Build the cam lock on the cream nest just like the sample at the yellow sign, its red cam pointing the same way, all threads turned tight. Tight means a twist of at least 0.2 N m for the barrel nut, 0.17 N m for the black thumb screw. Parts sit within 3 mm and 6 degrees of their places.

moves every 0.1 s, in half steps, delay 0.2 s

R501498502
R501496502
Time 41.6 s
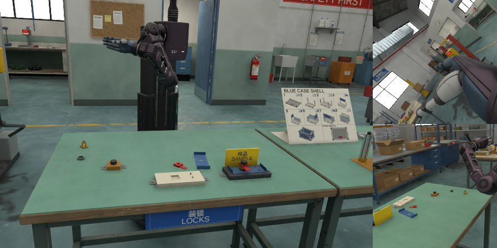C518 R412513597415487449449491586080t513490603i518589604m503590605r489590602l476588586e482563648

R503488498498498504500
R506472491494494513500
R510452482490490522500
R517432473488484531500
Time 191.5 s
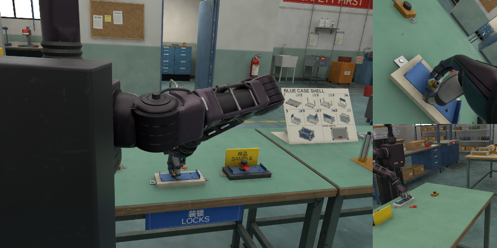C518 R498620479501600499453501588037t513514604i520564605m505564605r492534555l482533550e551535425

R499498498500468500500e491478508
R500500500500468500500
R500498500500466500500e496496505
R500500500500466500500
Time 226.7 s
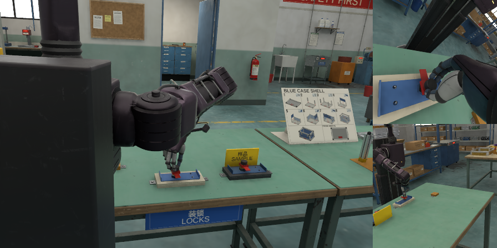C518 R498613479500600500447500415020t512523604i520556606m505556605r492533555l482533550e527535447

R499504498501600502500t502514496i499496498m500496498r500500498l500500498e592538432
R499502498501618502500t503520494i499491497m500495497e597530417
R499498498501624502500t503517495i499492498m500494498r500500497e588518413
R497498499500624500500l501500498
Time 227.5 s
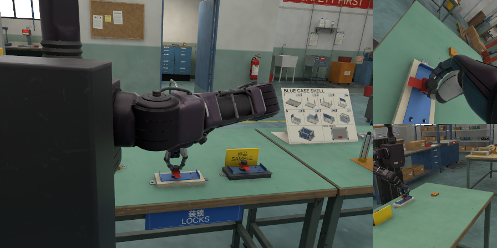C518 R499613479501600500406501535018t512524604i520555605m505555605r492534552l482533547e552538425

R497498499500540500500t504516495r500500498l500500498
R496500498500540500500
R496500498500540500500e484456512
R496500498500540500500t504516495r500501499l500501499e493480504
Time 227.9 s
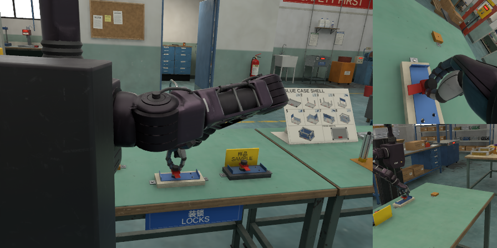C518 R499613479501600500418500557018t512524604i520555605m506555605r492533550l482533545e551531424

R495500496498542501500
R496500498500544500500
R497500499500544500500
R497498499502544499500t505516495r500501499l500501499
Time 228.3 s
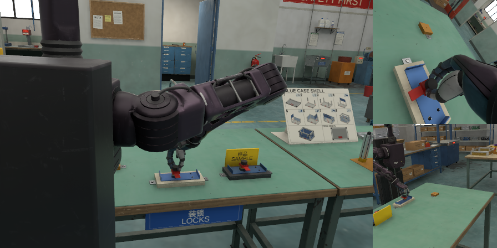C518 R498613479500600500436500577018t511524604i520555605m505555605r492534548l482534544e552532423

R497500499500550500500
R497500499500576500500e499540506
R497500499500604500500
R497500502502622499500e465528554
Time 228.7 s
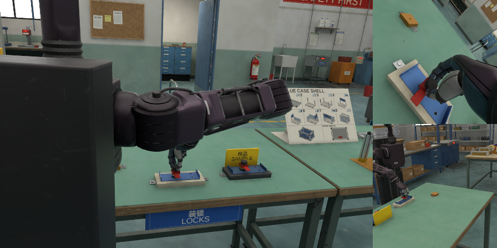C518 R498613479500600500462500593018t512524604i520555605m505555605r492535547l482535543e554539421

R497500502502624499500e442510578
R494500501500624500500
R496500500499624498500e381420608
R498500501498626497500e357390604
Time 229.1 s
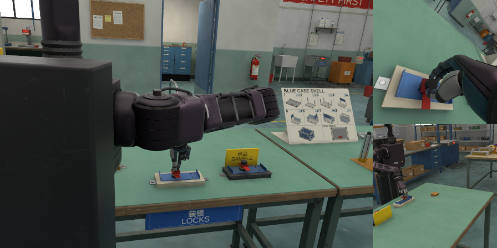C518 R498613479499600500547501588018t512524604i520555605m505555605r492535547l482535543e544542433

R501498502500626496500t506515495i499491497m499492497r499501499e360408581
R500498500500626496500e381444554
R502500499499614498500e396462538
R500498500499574498500
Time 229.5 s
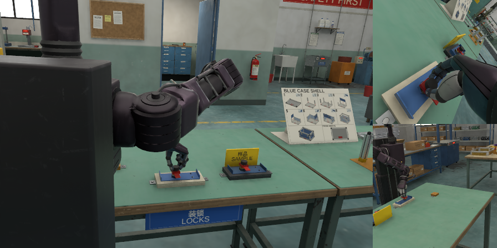C518 R498613479499600501594500535018t512525604i520555605m505555605r491536547l482535543e519525449

R498498501499532498500
Ri498492498m500495498
hold
Ri499493498
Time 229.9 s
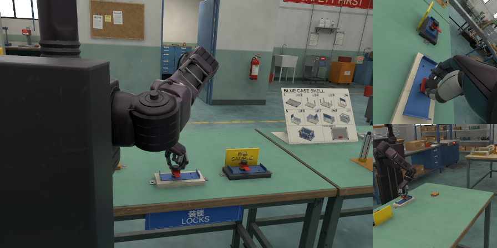C518 R498613479500600501600500493018t513524604i520554605m504554604r491536547l481536542e511523451

R499498498t502508498i500496499m500498499
R499496498500496500500t500499500i501500500m500501500
R500496500500482500500t500497500i500502500m500502500
R499498498498466501500t500496500i500504500m500504500
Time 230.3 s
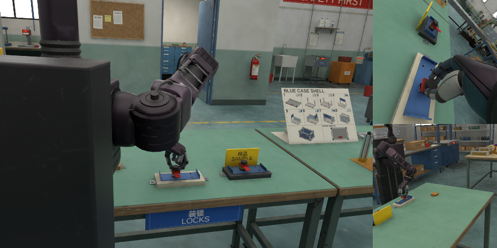C518 R498613479500600501600500493019t513523604i520555605m504554604r491536547l481536542e512522451

R499498498499440498500t500497500i500504500m500504500e506478491
R498498497499410498500e529480482
R496498498499386498500t500498500m500502500r500500501l500500501e558490472
R498500497498378501500i500501500m500502500e593510457
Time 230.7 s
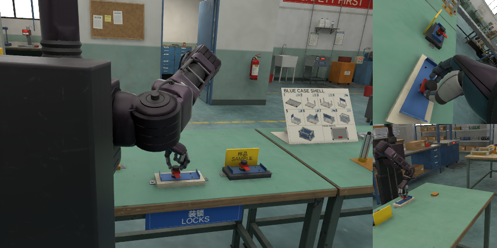C518 R499613480500600501598500522027t513519604i520559605m504558604r491536547l481535542e514519450

R499500498500378500500i500502500r500498505l500499503e611522444
R498498497500378500500r500499503l501498505e616530429
R496498498500378500500m501501500r500499505l501499503
R499498498501376502500r500499504l501498503
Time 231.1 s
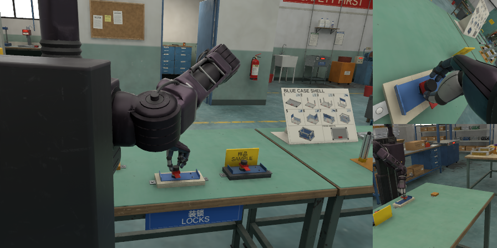C518 R498613479500600500552500585030t513518604i520561605m504561605r491535550l481535545e533522440

R499498498501388502500r500499504l501499503
R502500499501404502500r500500502
R500500500500420500500r500500501
R500500500500430500500
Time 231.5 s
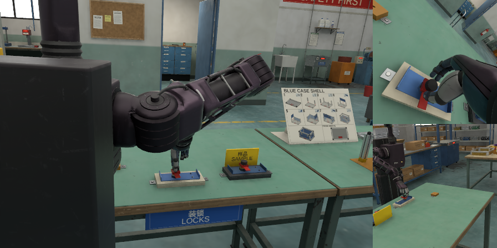C518 R498613479500600499477501597031t513518604i520561605m505561605r491534555l482533549e547526427

R500498500501442502500
R500498500501452502500
R499498503502458499500e505508497
R498500501502458499500
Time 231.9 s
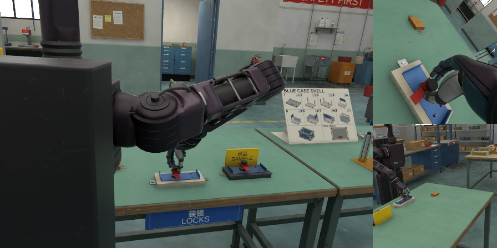C518 R498613479500600500438500578031t513518604i520561605m505561605r491534555l482533550e550527425

R497500499500458500500
R496500498500448500500e520568483
R498500497499426498500e514584492
R498498497500406500500
